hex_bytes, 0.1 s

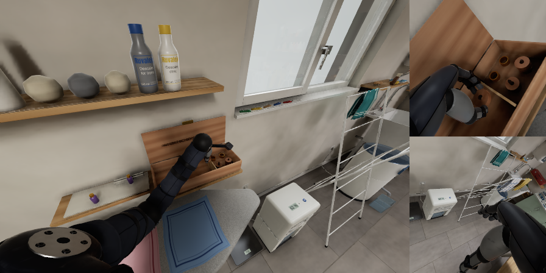R 584 139 -55, 0 100 0, 44 0 90, 96, tips 15 -12 123, 21 106 124, 4 106 125, -13 107 122, -28 104 102. L 13 489 524, -1 100 9, -8 9 -99, 30, tips 14 -24 124, 24 -69 125, 6 -68 125, -10 -43 56, -22 -42 51. Base. Head 26 34. Camera 1581, 0 56 83, 100 0 0

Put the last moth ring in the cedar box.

8008008008008008000008008008008008008008008008008008008008008008008937BC8197D780D81FD74800800800800800800800800800800800800800800800800800800800800
